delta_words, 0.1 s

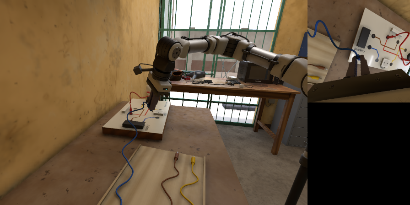R -2 211 609, -23 95 22, -36 -29 89, 11. Base. Camera 360, 1 31 95, 100 -3 0

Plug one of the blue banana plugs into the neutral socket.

R left 7 up 5 away 23 tipnear 4 cw 5 tipleft 7 close 11 B500500500
